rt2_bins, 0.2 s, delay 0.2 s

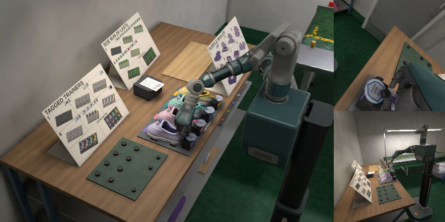R 426 -141 900, 1 0 -100, 0 100 0, 11, tips 18 28 107, 17 65 108, 6 44 71, -10 40 63, -22 40 55. Base. Camera -95 1026 2115, 36 -67 -65, -88 -47 0

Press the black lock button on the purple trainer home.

0 128 128 128 128 128 128 229 128 130 128 128 126 128 128 128 128 128 128 128 128 127 129 128 128 128
